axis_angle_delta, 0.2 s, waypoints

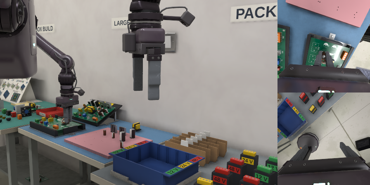R 389 -424 322, 0 0 -100, 0 -100 0, 110. L 234 451 47, 0 0 -100, -72 -69 0, 12. Base. Camera 230 -999 409, 24 96 -16, 97 -24 0

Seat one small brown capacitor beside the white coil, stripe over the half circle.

right position: 0.0 0.0 0.0; rotation: 0.15 -0.99 -0.02 0.1
left position: 0.2 0.0 -0.4; gripper: 0.7
base: 0.0 0.0 0.0
